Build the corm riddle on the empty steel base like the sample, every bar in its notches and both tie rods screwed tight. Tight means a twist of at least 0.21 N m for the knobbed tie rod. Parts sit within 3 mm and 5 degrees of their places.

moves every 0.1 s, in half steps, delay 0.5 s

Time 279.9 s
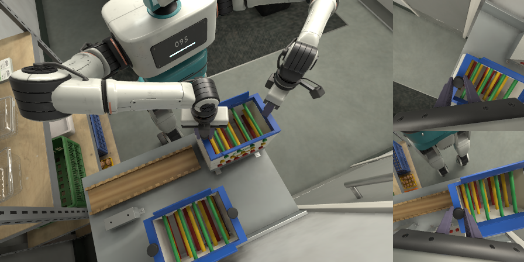C568 R501659309500600500597500478030e430567299 L558659333500600500428500431030e590596401

R500500500500522500500 L500500500500522500500
L500500500500504500500
hold
R500500500500500500516 L500500500500500500516
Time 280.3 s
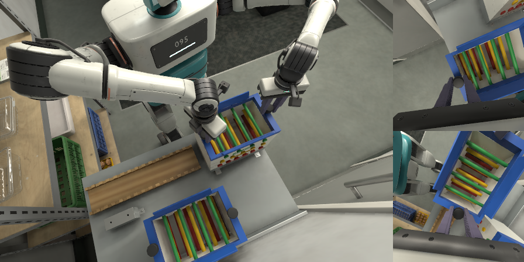C568 R501659309500600500552500415030e432560306 L558659333500600500400500504030e591599401

R500500500500506500500 L500500500500506500500
R500500500500512500500 L500500500500512500500
R500500502500510500500 L500500500500510500500
R500500500500498500500 L500500500500498500500
R500500500500456500500 L500500500500458500500e498488502
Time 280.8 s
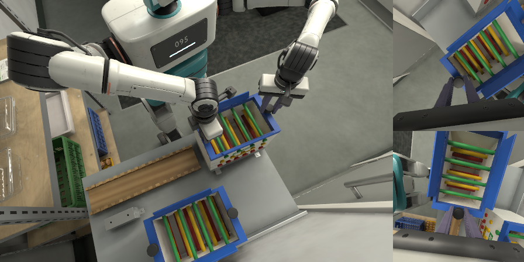C568 R501659309500600500544500410030e433559307 L558659333500600500401500513030e591599401

R500500500500414500500 L500500500500416500500
R500500500500396500500 L500500500500396500500
R500500500500394500500 L500500500500392500500
R500500498500394500500e493528474 L500500500500392500500e496484502
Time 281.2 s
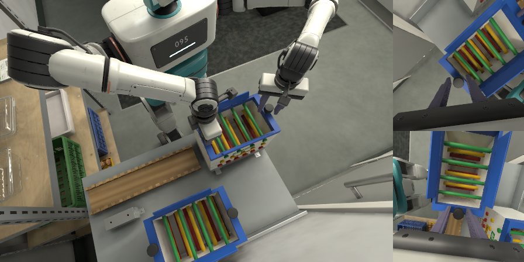C568 R501659310500600500538500408046e433559308 L558659333500600500402500519046e591599400

R500500498500392500500 L500500500500392502500
R500500500500392500500 L500498500500394500500
R500500500500392500500 L500500500500394500500e496484504
R500500500500392500500 L500500498500392500500
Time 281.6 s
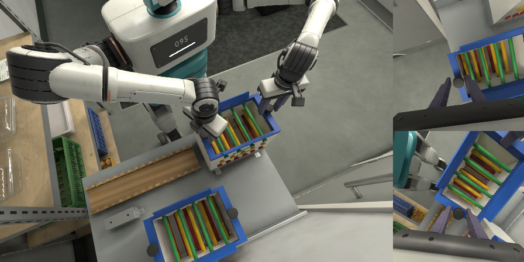C568 R501659310500600500586500449046e431565300 L558659333500600500410500457046e591597401

R500500502500394500500 L500500500500392500500
R500500500500394500500e497524484 L500500500498392500500
R500502500500392500500 L500500500498394500500e494482504
R500500500500392500500 L500500500500394502500
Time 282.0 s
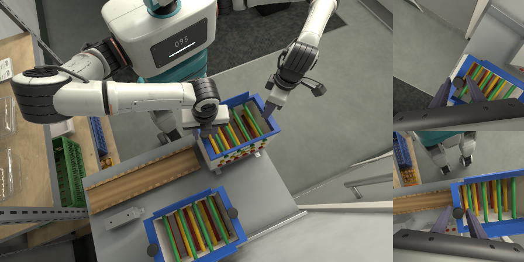C568 R501659309500600500596500529046e430572295 L558659333500600500470500405046e590593401

R500500500500392500500 L500500500500392502500
R500500500500394500500e499522488 L500500500500392500500e494482502
R500500500500394500500 L500500500500394500500
R500500500500392500500 L498500500500394500500
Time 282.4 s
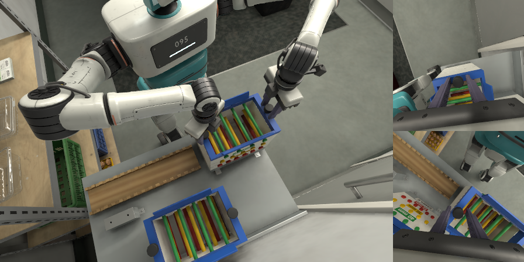C568 R501659309500600500543500590046e429578291 L558659333500600500551499414046e589590402

R500502500500392502500e502520492 L500500500500392500500e490478503
R502500500500392502500 L500500500500392500500
R500500500500392500500 L500498500500392500500
R500500500502392500500e500520492 L500500500500394500500
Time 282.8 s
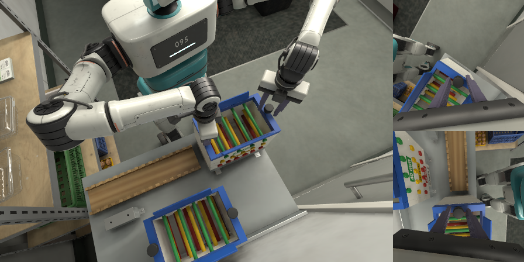C568 R501659309500600500463501593046e429584288 L558659333500600500598500479046e587587402

R500500500500394500500 L500500500500394500500
R500500500500394500500 L500500500500392500500e486476501
R500500500500392502500 L500500500500392500500
R500500500500392500500e504516496 L500500500500394500500
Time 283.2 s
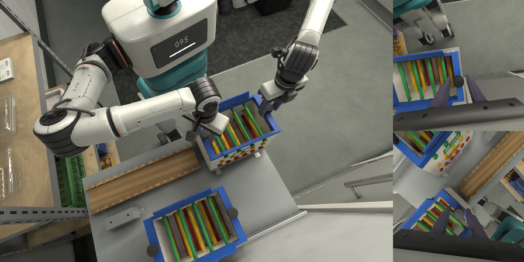C568 R501659310500600500406500535046e429589286 L558659333500600500582500557046e585582403

R500502500500392500474 L500500500500394500474
R500500500500392500500 L500500500500392500500
R500500500500400500500e504512496 L500500500500400500500e482472499
R500500500500436500500 L500500500500436500500
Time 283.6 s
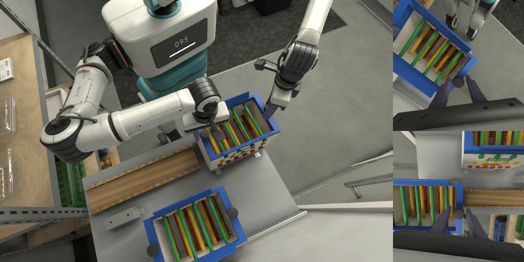C568 R501659309500600500411500455046e430594284 L558659333500600500513500599046e583577403

R500500500498480500500 L500500498500480500500
R500502502500538500500 L500500498500538500500
R500502502500584500500 L500500498500586500500
R500502502500604500500 L500500498500604500500
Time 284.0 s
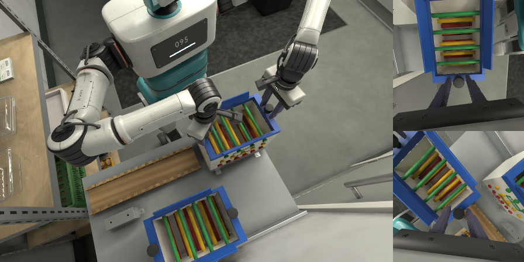C568 R501659309500600500472500404046e430597283 L558659333500600500437500577031e579572403

R500502502500608500500e496478506 L500500498500608500500
R500502502500608500500 L500500498500610500500
R500502504500608500500 L500500498500610500500e512520499
R502502504500608500500 L500500498500608500500
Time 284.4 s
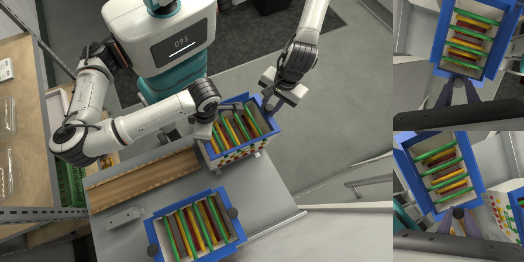C568 R501659309500600500479500402030e430597283 L558659333500600500432500573030e579572403

R502502504500608500500 L500500498500608500500
R502502504500608500500e498476508 L500500498500610500500
R502502504500608500500 L500500498500610500500
R504502504500608500500 L500500498500608500500
